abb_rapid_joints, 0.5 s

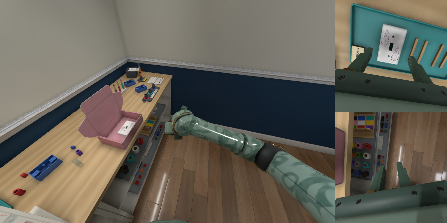R joints 55 22 -66 109 67 -111 108, 489 -46 120, 46 11 -88, 0 -99 -12, 26. L joints 85 123 -119 74 123 -56 29, 28 762 87, 5 12 -99, 94 -34 0, 83. Torso joints 351. Base. Head -2 43. Camera 144 -2 593, 73 -3 -68, -3 -100 0
T_ROB_R: MoveAbsJ [54.9,22.0,-66.3,108.9,66.5,-110.6,107.6], vmax, fine, tool0;
T_ROB_R: g_MoveTo 26.1;
T_ROB_L: MoveAbsJ [84.6,123.3,-118.7,73.8,122.7,-56.4,28.9], vmax, fine, tool0;
T_ROB_L: g_MoveTo 83.0;
Set_torso [351.1];
Set_base [0.0,0.0,0.0];
Set_head [-2.0,43.1];

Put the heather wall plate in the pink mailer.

T_ROB_R: MoveAbsJ [54.9,22.1,-66.2,109.0,66.5,-110.5,107.6], vmax, fine, tool0;
T_ROB_L: MoveAbsJ [97.1,117.4,-135.3,64.1,124.6,-50.3,22.7], vmax, fine, tool0;
Set_base [0.1,-0.1,0.0];
Set_head [-1.8,43.1];
